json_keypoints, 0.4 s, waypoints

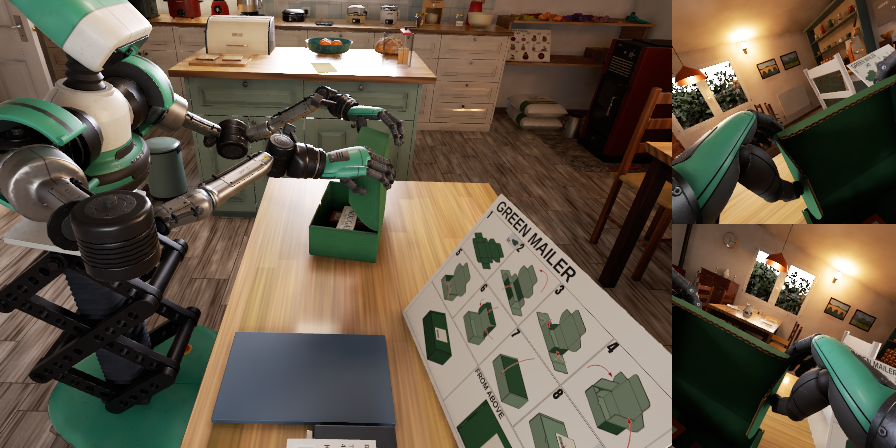R 656 -54 1001, 55 31 -78, 82 -1 58, 43, tips 13 20 124, 20 79 126, 4 79 125, -12 76 122, -27 77 109. L 702 163 1000, 40 -50 -77, -77 28 -58, 65, tips 14 -5 124, 21 -85 126, 4 -84 125, -12 -85 122, -27 -86 110. Base. Camera 570 -871 1400, 1 85 -52, 100 0 3
{"right": {"points": [590.0, -91.0, 1094.3, 630.3, -54.0, 982.9, 682.1, -54.5, 1019.5], "thumb": [12.8, 20.5, 123.9], "index": [20.4, 79.2, 125.6], "middle": [4.2, 78.6, 125.4], "ring": [-12.4, 75.8, 122.0], "little": [-27.3, 77.4, 109.4]}, "left": {"points": [654.3, 222.3, 1092.9, 669.5, 174.4, 976.0, 734.6, 150.9, 1024.8], "thumb": [14.0, -5.1, 124.2], "index": [21.3, -85.4, 125.6], "middle": [3.5, -84.1, 125.3], "ring": [-12.3, -85.2, 121.7], "little": [-27.2, -86.0, 110.2]}, "base": [0.0, 0.0, 0.000]}

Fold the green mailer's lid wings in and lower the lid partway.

{"right": {"points": [558.3, -89.0, 1078.0, 609.5, -48.8, 970.3, 663.1, -45.4, 1023.7], "thumb": [14.5, 10.7, 124.9], "index": [21.4, 81.9, 125.6], "middle": [4.2, 82.2, 125.4], "ring": [-12.4, 83.2, 122.0], "little": [-27.3, 82.9, 109.4]}, "left": {"points": [622.5, 229.3, 1075.8, 666.9, 167.2, 981.2, 692.6, 155.7, 1009.1], "thumb": [17.1, -43.6, 117.3], "index": [20.2, -67.6, 123.5], "middle": [3.7, -74.2, 123.3], "ring": [-12.3, -83.2, 121.7], "little": [-27.2, -85.0, 109.2]}, "base": [-0.1, 0.0, 0.000]}
